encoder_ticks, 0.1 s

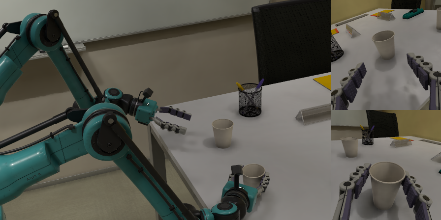R joints 6 72 152 81 56 103, 786 -51 819, 65 75 -13, 74 -66 -13, 62. L joints 27 60 158 69 59 101, 710 301 827, 83 -47 -31, -50 -87 0, 85. Torso joints 87. Camera 220 -1195 1679, 24 86 -45, 95 -31 -7
2120,2867,3773,2969,2685,3217,62,2361,2728,3849,2834,2719,3195,85,87

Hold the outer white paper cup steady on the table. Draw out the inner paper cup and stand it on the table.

2120,2868,3774,2968,2685,3217,62,2361,2728,3849,2834,2719,3195,85,87
